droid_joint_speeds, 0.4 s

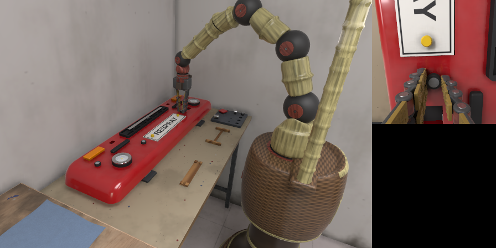R joints 17 22 29 81 0 48 -107, 624 -180 918, -1 0 -100, 100 1 -1, 21. Torso joints 192. Base. Camera 69 959 1471, 37 -81 -46, -90 -43 3

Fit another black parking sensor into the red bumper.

[0.00, 0.05, 0.01, -0.03, 0.00, -0.03, 0.01, 1.00, -0.001, 0.000, 0.000, 0.000]
